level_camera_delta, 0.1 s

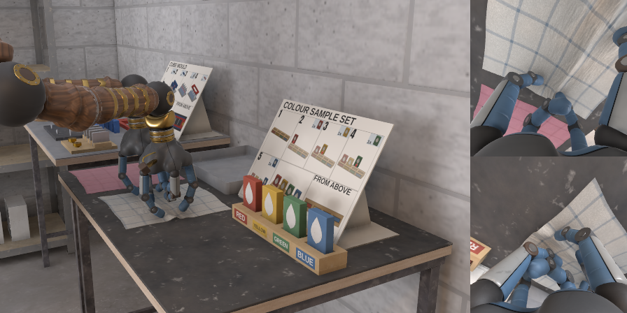R -163 465 1246, 8 100 4, -45 0 89, 0, tips 0 22 145, 30 -1 180, 0 -23 105, -27 0 179. L -249 466 1413, 8 100 4, 20 2 -98, 94, tips 0 139 161, 27 0 179, 0 26 113, -32 2 179. Base. Camera 487, 0 26 97, 100 1 0

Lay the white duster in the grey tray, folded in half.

R521504510501500499500t500508487i496501499m500499504r500500500 L522506512501500498501t500499501i500500500m500500501r506493500 B500500500
